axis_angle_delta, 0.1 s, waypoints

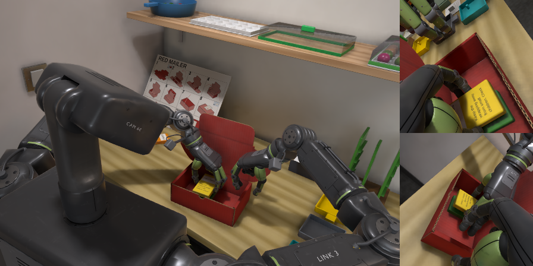R 481 -124 129, 0 0 -100, 7 100 0, 36, tips 15 21 125, 24 72 125, 6 73 125, -10 40 66, -22 39 60. L 510 19 61, 1 0 -100, -5 100 0, 52, tips 15 -15 124, 23 -82 125, 6 -82 125, -10 -42 56, -22 -41 51. Base. Camera -229 -314 715, 78 39 -50, 47 -88 6

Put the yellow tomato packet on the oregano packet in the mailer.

right position: 0.0 0.0 0.0; rotation: -0.73 0.08 -0.68 0.5; gripper: 3.7; thumb: 0.0 0.0 -0.1; index: 0.0 0.0 0.1; middle: 0.0 0.0 0.0; ring: 0.0 0.0 -0.1; little: 0.0 0.0 0.0
left position: 0.0 0.0 -1.6; rotation: 0.63 -0.26 0.73 0.4; gripper: 3.8; thumb: 0.1 -1.2 -0.2; index: -0.1 0.7 0.0; middle: 0.0 0.6 0.0; ring: 0.0 0.0 0.0; little: 0.0 0.0 0.0
base: -0.1 -0.1 0.0
